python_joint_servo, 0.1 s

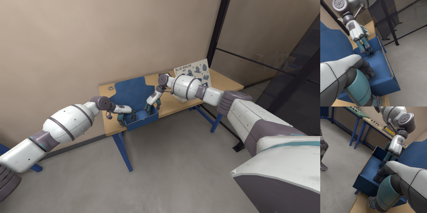R joints 70 43 -67 69 104 -74 -76, 728 -264 35, -1 -2 -100, -5 100 -2, 34, tips 22 33 152, 30 87 154, 6 89 154. L joints 71 25 -74 79 81 -54 -30, 720 -55 23, 0 0 -100, -26 97 0, 63, tips 22 -17 153, 30 -100 155, 6 -100 154. Torso joints 556. Base. Head -25 42. Camera 118 -34 664, 68 -31 -67, -42 -91 0
right.servo_j([1.215, 0.752, -1.161, 1.212, 1.817, -1.296, -1.333])
right.gripper.move(0.034)
right.move_thumb(0.022, 0.033, 0.152)
right.move_index(0.030, 0.087, 0.154)
right.move_middle(0.006, 0.089, 0.154)
left.servo_j([1.233, 0.437, -1.297, 1.382, 1.419, -0.948, -0.518])
left.gripper.move(0.063)
left.move_thumb(0.022, -0.017, 0.153)
left.move_index(0.030, -0.100, 0.155)
left.move_middle(0.006, -0.100, 0.154)
torso.move(0.556)
base.move(0.000, 0.000, 0.000)
head.move(-0.436, 0.732)

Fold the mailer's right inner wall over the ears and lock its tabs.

right.servo_j([1.209, 0.748, -1.148, 1.191, 1.836, -1.301, -1.370])
right.gripper.move(0.031)
right.move_thumb(0.022, 0.034, 0.152)
right.move_index(0.030, 0.084, 0.154)
right.move_middle(0.006, 0.087, 0.154)
left.servo_j([1.239, 0.427, -1.313, 1.365, 1.407, -0.967, -0.514])
left.gripper.move(0.061)
left.move_thumb(0.021, -0.017, 0.153)
left.move_index(0.030, -0.096, 0.155)
left.move_middle(0.006, -0.102, 0.155)
torso.move(0.555)
base.move(0.000, 0.000, -0.001)
